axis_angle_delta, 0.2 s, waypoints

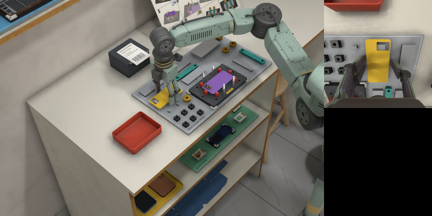R 727 164 884, 0 0 -100, 100 -1 0, 70. Base. Camera -127 984 2080, 50 -46 -73, -72 -69 -5

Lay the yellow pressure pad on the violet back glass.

position: 0.0 0.0 0.0; gripper: 5.3
base: 0.0 0.0 0.0
